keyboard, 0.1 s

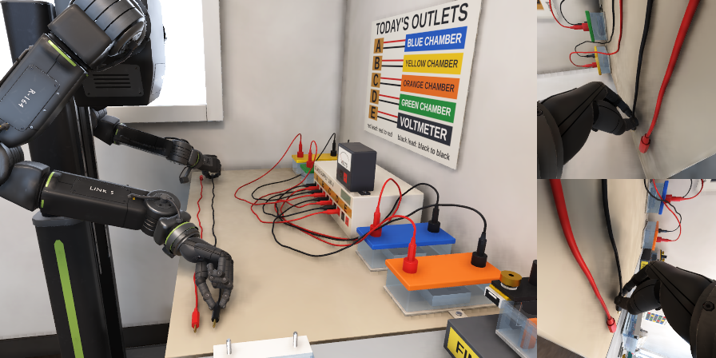R -89 394 555, 14 64 -75, 99 -5 15, 0, tips 17 31 104, 15 48 105, 6 37 56, -8 34 50, -18 34 46. L -204 394 1307, -9 64 76, -99 4 -15, 0, tips 16 -30 105, 15 -47 104, 5 -37 57, -8 -35 50, -18 -34 46. Base. Camera 410, 0 30 95, 100 0 0

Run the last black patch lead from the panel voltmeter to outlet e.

-
